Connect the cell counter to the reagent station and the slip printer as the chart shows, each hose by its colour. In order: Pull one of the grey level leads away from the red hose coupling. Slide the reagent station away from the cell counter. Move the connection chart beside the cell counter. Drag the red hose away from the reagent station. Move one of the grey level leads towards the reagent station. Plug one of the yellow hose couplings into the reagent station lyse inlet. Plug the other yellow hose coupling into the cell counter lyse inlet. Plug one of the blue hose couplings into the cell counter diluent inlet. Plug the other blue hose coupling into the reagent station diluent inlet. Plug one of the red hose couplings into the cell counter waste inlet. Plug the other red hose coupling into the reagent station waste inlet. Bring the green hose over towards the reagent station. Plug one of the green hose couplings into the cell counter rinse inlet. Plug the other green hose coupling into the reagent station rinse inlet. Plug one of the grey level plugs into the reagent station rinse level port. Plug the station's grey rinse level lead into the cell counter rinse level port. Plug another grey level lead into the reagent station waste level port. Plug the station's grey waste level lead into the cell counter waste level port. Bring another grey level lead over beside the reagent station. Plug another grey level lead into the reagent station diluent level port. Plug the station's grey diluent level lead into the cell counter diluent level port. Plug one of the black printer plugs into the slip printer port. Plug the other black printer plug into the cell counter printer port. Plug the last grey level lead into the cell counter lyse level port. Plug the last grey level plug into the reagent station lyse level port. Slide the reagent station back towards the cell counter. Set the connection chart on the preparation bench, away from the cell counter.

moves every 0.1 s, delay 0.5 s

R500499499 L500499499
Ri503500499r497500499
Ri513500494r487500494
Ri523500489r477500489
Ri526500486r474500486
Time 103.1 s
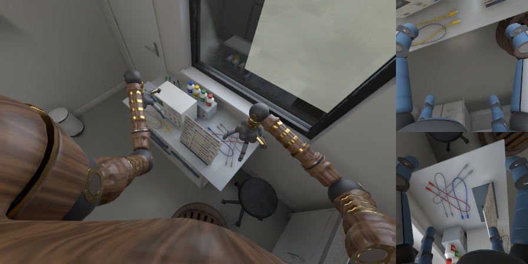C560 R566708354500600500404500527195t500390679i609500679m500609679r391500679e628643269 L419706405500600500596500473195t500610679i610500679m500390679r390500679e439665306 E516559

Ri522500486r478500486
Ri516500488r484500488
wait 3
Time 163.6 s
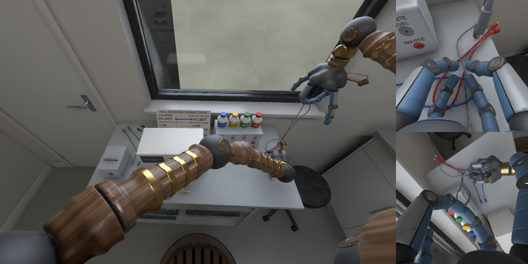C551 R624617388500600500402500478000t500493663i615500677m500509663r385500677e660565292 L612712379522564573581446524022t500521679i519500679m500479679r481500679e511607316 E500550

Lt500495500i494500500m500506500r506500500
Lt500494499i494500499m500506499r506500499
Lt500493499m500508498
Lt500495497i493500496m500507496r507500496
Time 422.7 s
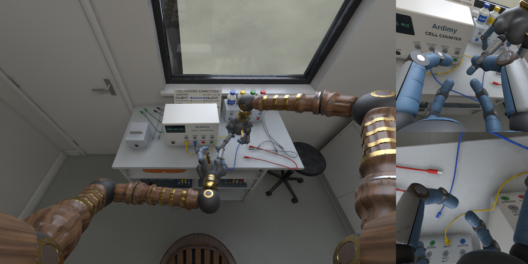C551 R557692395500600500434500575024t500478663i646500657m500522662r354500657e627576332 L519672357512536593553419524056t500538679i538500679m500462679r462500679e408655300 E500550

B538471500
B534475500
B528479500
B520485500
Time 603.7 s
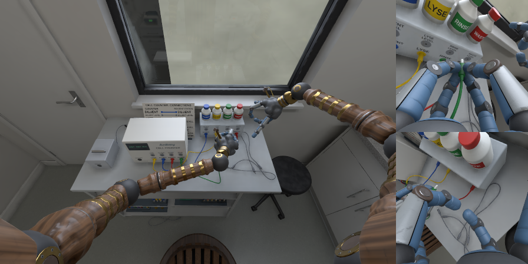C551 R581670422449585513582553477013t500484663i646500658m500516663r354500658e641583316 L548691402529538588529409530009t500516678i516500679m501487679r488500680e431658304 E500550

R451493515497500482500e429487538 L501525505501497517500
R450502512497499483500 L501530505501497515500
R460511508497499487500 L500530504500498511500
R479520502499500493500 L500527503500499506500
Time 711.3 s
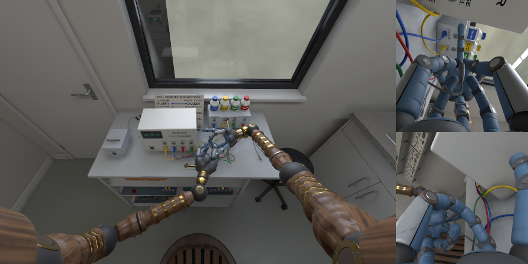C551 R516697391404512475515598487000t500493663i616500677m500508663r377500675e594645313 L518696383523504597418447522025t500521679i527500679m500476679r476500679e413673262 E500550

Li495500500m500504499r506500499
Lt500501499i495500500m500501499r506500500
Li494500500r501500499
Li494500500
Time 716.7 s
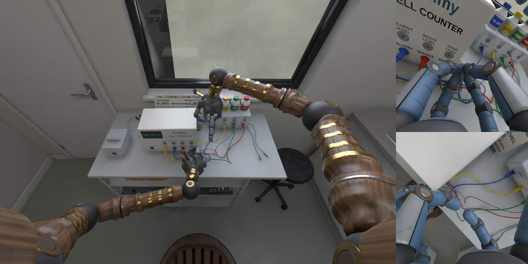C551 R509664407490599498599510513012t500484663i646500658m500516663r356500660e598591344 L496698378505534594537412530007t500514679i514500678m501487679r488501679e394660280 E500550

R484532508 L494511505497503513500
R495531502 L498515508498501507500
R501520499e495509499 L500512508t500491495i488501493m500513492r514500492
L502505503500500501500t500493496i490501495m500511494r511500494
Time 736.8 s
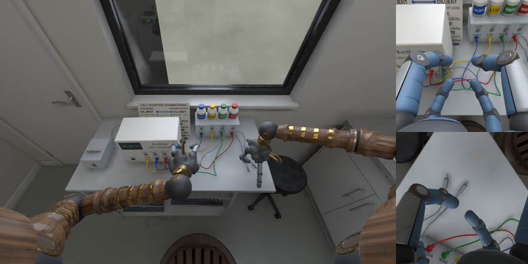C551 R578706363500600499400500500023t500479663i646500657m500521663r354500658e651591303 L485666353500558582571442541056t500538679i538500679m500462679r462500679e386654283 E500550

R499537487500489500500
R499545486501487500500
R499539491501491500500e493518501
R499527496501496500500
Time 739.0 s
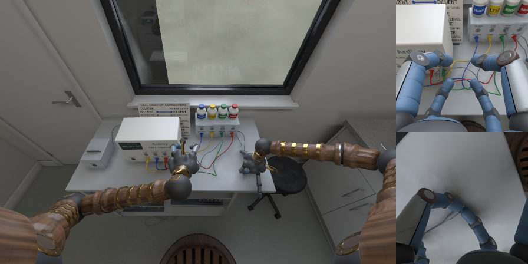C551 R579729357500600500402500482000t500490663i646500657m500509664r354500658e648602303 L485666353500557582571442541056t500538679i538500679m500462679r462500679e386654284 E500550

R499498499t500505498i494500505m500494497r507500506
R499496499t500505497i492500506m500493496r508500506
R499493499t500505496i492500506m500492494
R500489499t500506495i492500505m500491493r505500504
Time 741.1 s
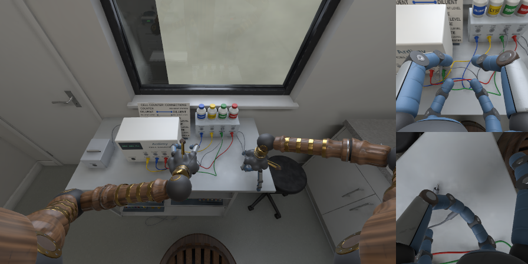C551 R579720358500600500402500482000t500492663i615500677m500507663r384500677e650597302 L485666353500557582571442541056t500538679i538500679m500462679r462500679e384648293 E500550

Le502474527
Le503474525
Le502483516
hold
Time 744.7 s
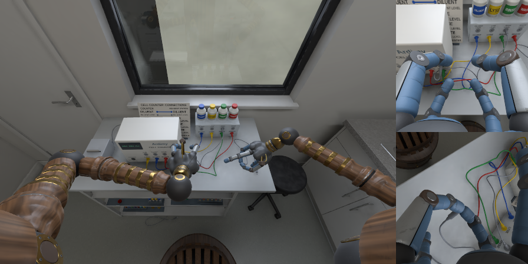C551 R558696356434575492482495598000t500493663i623500674m500507663r376500673e654619274 L486667353500557582570442541056t500538679i538500679m500462679r462500679e384629314 E500550

R494496508487511506500 L515507497504497485500
R495496508486510506500i497500501r502500501e494506508 L514507497504497486500e503516486
R496497508486509506500t500517484m500474475r502500501e493505510 L514506497504498486500
R496497508486509507500t500515487i500500501m500477479r500500501e492506509 L514506497503498485500
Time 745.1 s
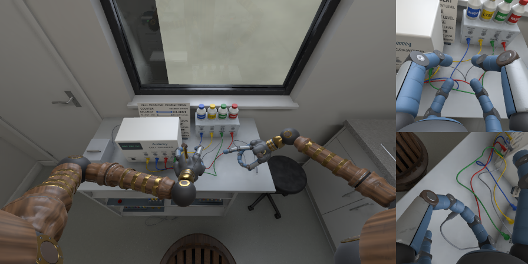C551 R555694359426566491500513599000t500493663i620500675m500507663r380500675e652623274 L494670352506552585557428540056t500538679i538500679m500462679r462500679e388637311 E500550

R496497508486509507500t500514487i503500499m500478480r498500499 L514506497503498485500
R496497509485509506500i504500498r496500498 L513506497503499485500
R496497509485508506500m500477479 L513506497503499485500
R495498508485507506500t500515486m500477478 L513506497503499485500
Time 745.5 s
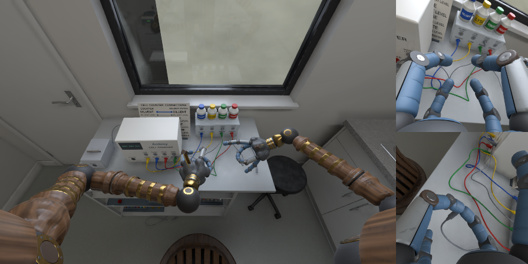C551 R553693363419557490513534593000t500493663i617500676m500507663r383500676e649626277 L502673351512545588537415538056t500538679i538500679m500462679r462500679e391643305 E500550

R494498508485507506500t500516485m500476477 L513506497503499485500
R494498509484507506500 L513506498502499486500
R494498510484506506500i499500501m500475476r501500501e490504515 L514506498502500486500e505511488
R494499510484506506500t500517484i498500501m500474475r502500501e489504516 L513506498502500485500
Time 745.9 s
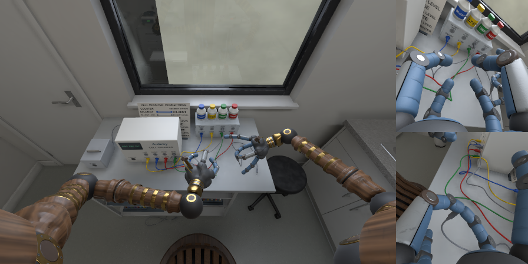C551 R552691367412547490521556580000t500493663i619500675m500507663r381500675e645629280 L508676351519537591516408535056t500538679i538500679m500462679r462500679e392648300 E500550

R493499510484505506500e487505515 L513507498502500485500
R492500510484505506500t500518483i497500501m500473473r503500501e486506515 L514507498502500485500
R493500510483505506500e485505516 L514507498502500485500
R493500510483504506500e483507515 L514507499502500485500
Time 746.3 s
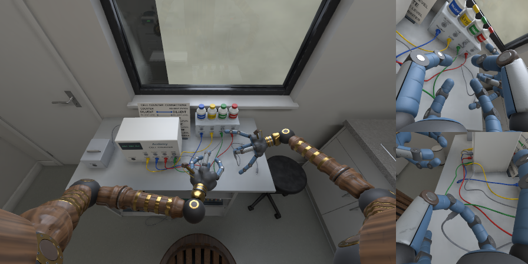C551 R549691372407536489522576561000t500493663i621500674m500507663r379500674e641632285 L515678350524529592495405531056t500538679i538500679m500462679r462500679e395653295 E500550

R493499509483503506500i498500501m500472472r502500501e479513513 L515508500501501485500
R492500509483503506500e477515511 L516509501501502485500
R492500510483503506500e475515511 L515510504501502485500
R492500509485502505500e474516511 L513512507501501486500
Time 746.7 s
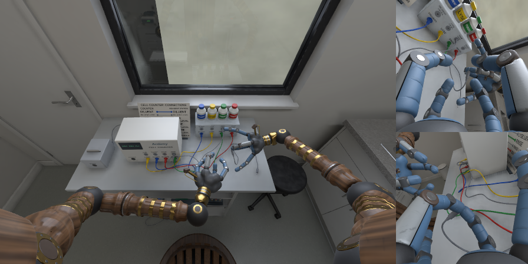C551 R547690377404524489518590539000t500493663i618500676m500507663r382500676e636633291 L522681350529520593473408528056t500538679i538500679m500462679r462500679e398657290 E500550

R495500504491501503500e483510507 L509512510501501488500
Re493503504 L505510511501501490500
Rt500517484m500474475 L502505506501501494500
R499499499t500514488i497500502m500479481r503500501
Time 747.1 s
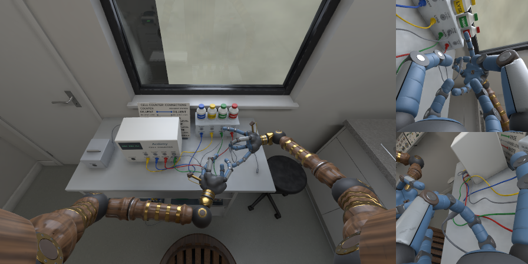C551 R544690381401512489511599512000t500493663i616500677m500507663r384500677e626639295 L529685351534511593453416527056t500538679i538500679m500462679r462500679e403661287 E500550

R499499499500500500500t500510491i494500502m500484486r505500502
Rt500509492i497500501m500486488r503500501
Ri500501500r500500501 L499499500500500501500
Ri503500499r498500499 L501497503499500507500
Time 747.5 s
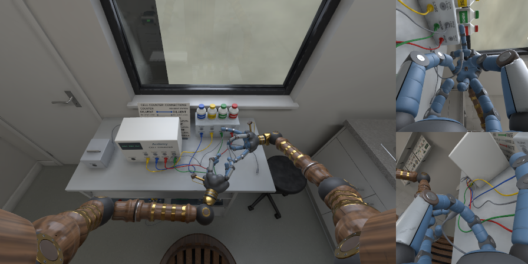C551 R543690383401507489507600501000t500493663i616500677m500507663r384500677e623642296 L533690355536503593439425526056t500538679i538500679m500462679r462500679e407663285 E500550

L502495506499500513500
L503494507499501516500
L503494507499501516500
Ri502500499r498500500 L502494508499501516500
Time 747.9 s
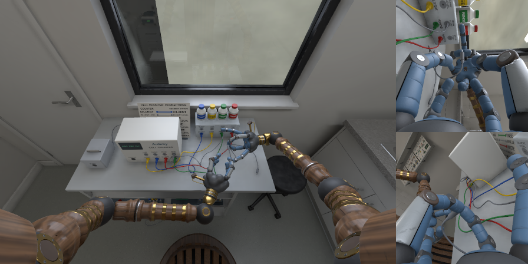C551 R543690383401507489507600501000t500493663i611500678m500507664r388500678e622642296 L533690356537503593439425526056t500538679i538500679m500462679r462500679e406663285 E500550

L503495509499501515500
L505499515500501509500
L508502521500500503500
L508503523
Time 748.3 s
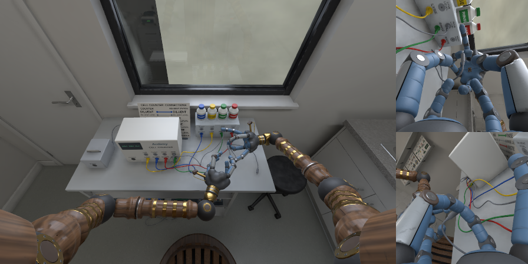C551 R543690383401507489507600501000t500493663i614500678m500507664r386500677e622642296 L535688359536512593455415528056t500538679i538500679m500462679r462500679e407662289 E500550

L507503520
L507503514
L508502509
L507501505e509503499
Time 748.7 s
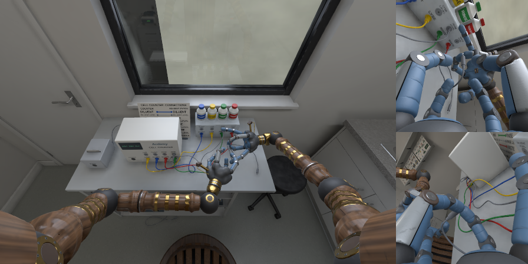C551 R543690383401507489507600501000t500493663i615500677m500507664r384500677e622642296 L537688365534519592471409529056t500538679i538500679m500462679r462500679e411661293 E500550

L505500502
hold
hold
hold
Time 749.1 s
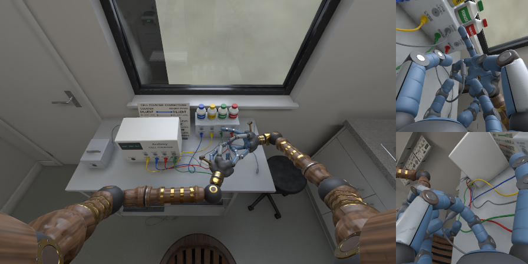C551 R543690383401507489507600501000t500493663i615500677m500507664r384500677e622642296 L541689373534519592471409529056t500538679i538500679m500462679r462500679e415661294 E500550

Lt500495500i495500500m500505500r506500500
hold
Lt500494500i495500500m500505500
Lt500494500i495500500m500505500r506500500
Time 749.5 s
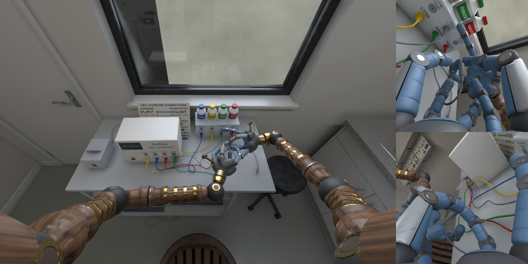C551 R542690383401507489507600501000t500493663i615500677m500507664r384500677e622642296 L543690374534519592471409529056t500538679i538500679m500462679r462500679e417662294 E500550

Lt500495500i495500500m500505500r506500500
Lt500494500i495500500m500505500r506500500
Lt500494500i495500500m500506500r506500500
Lt500494500i495500500m500506500r506500500
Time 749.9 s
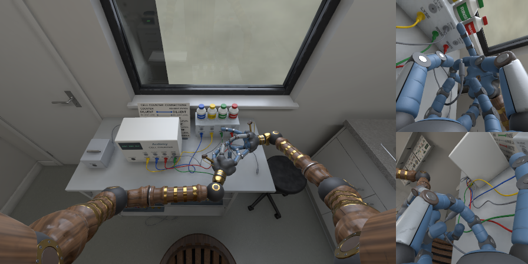C551 R543690383401507489507600501000t500493663i615500677m500507664r384500677e622642296 L543690374534519592471409529047t500533679i534500679m500466679r467500679e417662294 E500550

Lt500494500i495500500m500506500r506500500
Lt500494500i494500500m500506500r506500500
Lt500494500i494500500m500506500r506500500
Lt500494500i494500500m500506500r506500500
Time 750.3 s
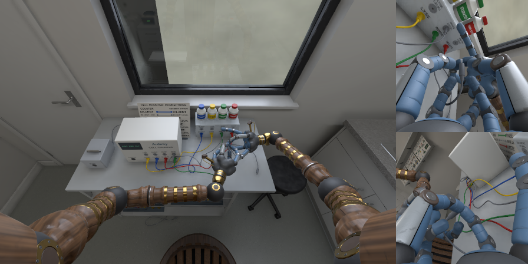C551 R543690383401507489507600501000t500493663i615500677m500507664r384500677e622642296 L543690374534519592471409529035t500526679i528500679m500472679r473500679e417662294 E500550

Lt500494499i494500499m500506499r507500499
Lt500494499i494500499m500506499r507500499
Lt500498499i494500499m500506499r507500499
Lt500500499i495500500m500501500r501500499
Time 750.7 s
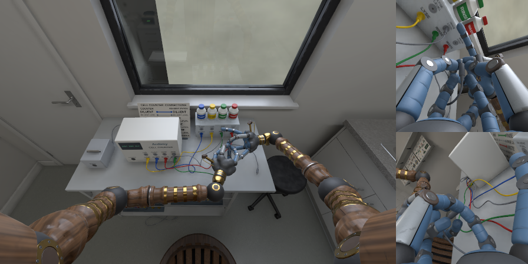C551 R543690383401507489507600501000t500493663i615500677m500507664r384500677e622642296 L543690374534519592471409529020t500519679i522500679m500479679r480500680e417662294 E500550

Lt500498499i499500500m500502499r503500498
Lt500494497i495500496m500507496r509500495
Lt500491496i491500494m500512494r514500493
Lm500512494
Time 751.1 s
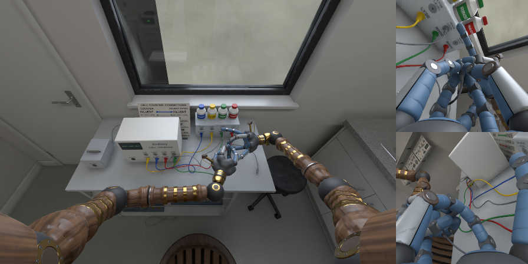C551 R542690383401507489507600501000t500493663i615500677m500507664r384500677e622642296 L543690374534519592471409529010t500514679i516500679m500484679r485500680e417662294 E500550

L499500499
Li491500495m499511494
hold
Rt500511490m500483485
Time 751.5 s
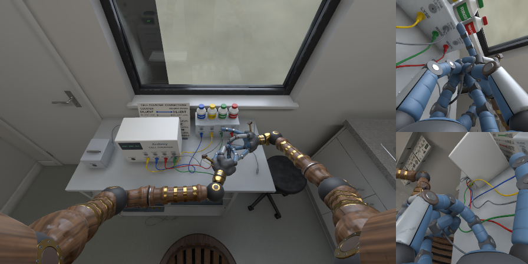C551 R542690383401507489507600501000t500493663i615500677m500507664r384500677e622642296 L543690374534519592471409529009t500513679i515500678m500485679r486500679e417662294 E500550

Rt500510491m500484487
Rt500505496m500492494
Rt500499500m500499500 Lt500491495i489500494m499513492r514500492
Rm500501500 Lt500490495i488500493m499514492r516500491
Rt500498500m500502500 Lt500493496i491500495m499511494r512500493
Rt500497500m500503500
R498499499t500497500m500503500
Rt500493499i513500494m500509499r488500493 Lm498510494
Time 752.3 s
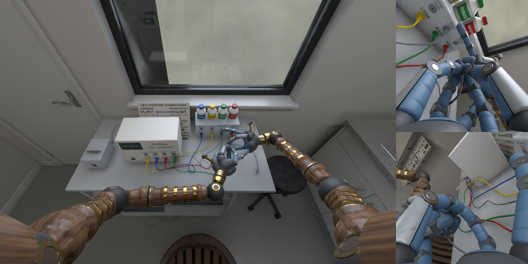C551 R542690383401507489507600501000t500493664i615500677m500507664r384500677e622642296 L543690374534519592471409529008t500513679i514500678m500485679r487500679e417662294 E500550

Ri517500491m500509499r483500491
Ri517500490m500507499r483500490
Ri516500489m500502500r484500489
R499499499i514500490m500499500r487500490
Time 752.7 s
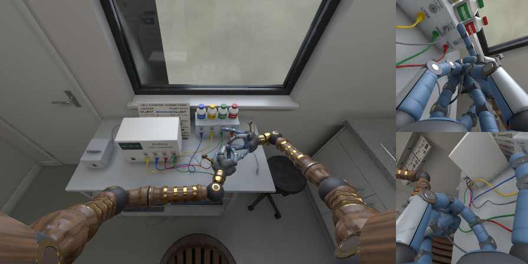C551 R542690383401507489507600501001t500489664i615500677m500510664r384500677e622642296 L543690374534519592471409529008t500513679i514500678m501485679r487500679e417662294 E500550

R499499501i511500492r488500491
R500499504i507500495
R501498507
R507497507r499500499
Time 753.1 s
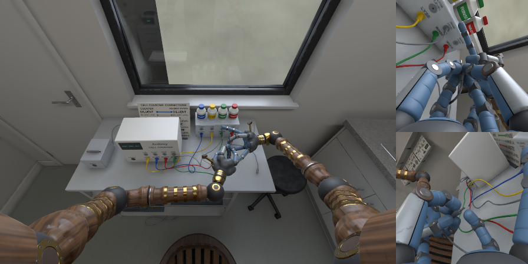C551 R542690383401507489507600501015t500484663i634500667m500518663r366500667e622642296 L543690374534519592471409529008t500513679i514500678m500485678r487500679e417662294 E500550

R518497504i501500499
R528492504499500496500
R535484507498501489500e524476504
R534475509498501484500i502500498
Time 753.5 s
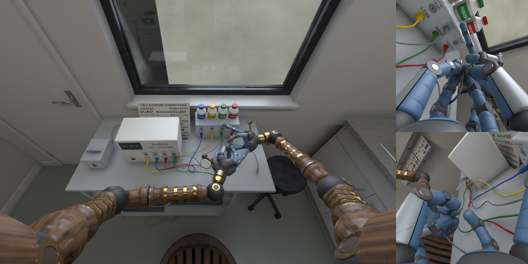C551 R543690385401507489507600501013t500484663i645500659m500517663r354500658e621641299 L543690374534519592471409529008t500513679i514500678m500485678r487500679e417662294 E500550

R527471510498501482500
R519470511498501482500
R515471513498501482500
R511473516498502482500i503500497e517457515 L500493502500500503500
